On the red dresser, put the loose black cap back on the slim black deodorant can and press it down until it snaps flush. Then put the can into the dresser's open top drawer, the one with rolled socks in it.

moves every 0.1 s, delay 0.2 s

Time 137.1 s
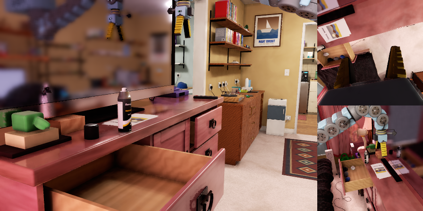C508 R532465573500600500549500587092e578409541

hold
B500502500
B500508500
B500516500
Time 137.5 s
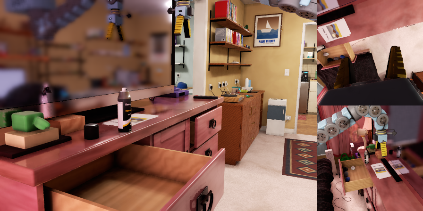C508 R532465573500600500549500587092e577409541

B500525500
B500533500
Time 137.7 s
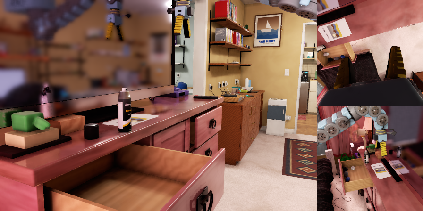C508 R531465571500600500549500587092e577409539

B500540500
B500546500
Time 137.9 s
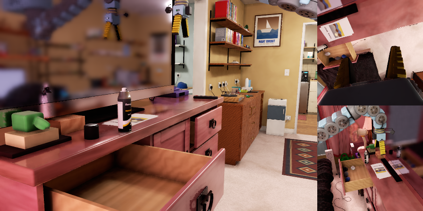C508 R528465566500600500549500587092e574409535

B500552500
B501557500
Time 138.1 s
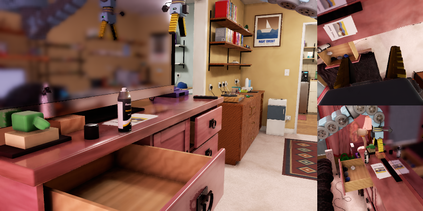C508 R523465558500600500549500587092e570409528

B501561500
B500565500
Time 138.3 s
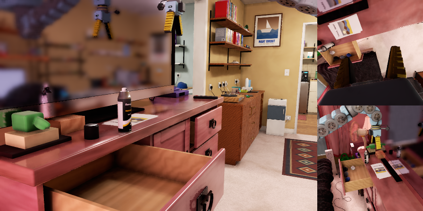C508 R517465547500600500549500587092e565409518

B500568500
B500569500
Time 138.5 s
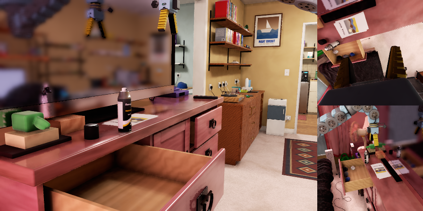C508 R510465535500600500549500587092e558409506

B500569500
B500569499
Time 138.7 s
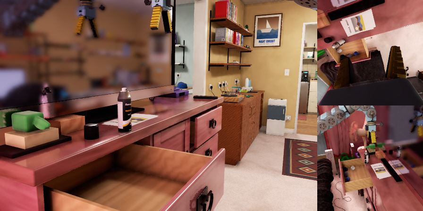C508 R503465522500600500549500587092e551409493

B500568499
B501565500
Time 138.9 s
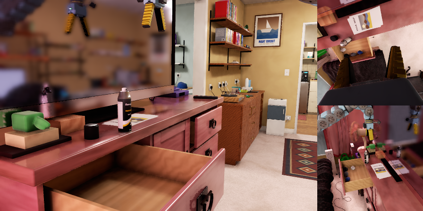C508 R495465508500600500549500587092e543409479

B501562500
B500559500
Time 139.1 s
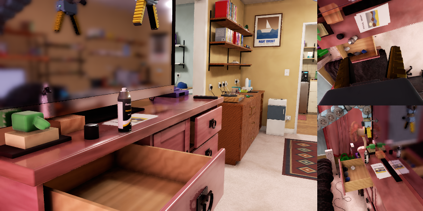C508 R488465496500600500549500587092e536409466

B499554500
B500548500
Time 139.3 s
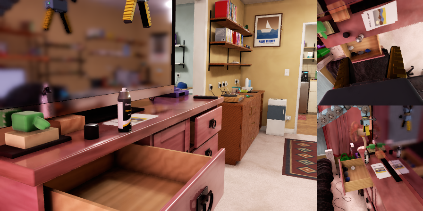C508 R481465484500600500549500587092e529409454

B501541500
B500534500
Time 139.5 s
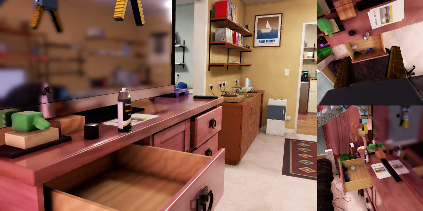C508 R476465473500600500549500587092e523409443

B500527500
B500519500
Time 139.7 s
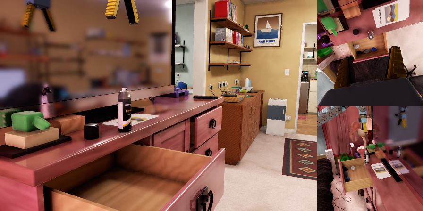C508 R471465466500600500549500587092e518409435

B500511500
hold
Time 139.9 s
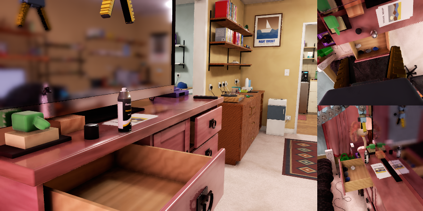C508 R468465461500600500549500587092e515409430

hold
hold
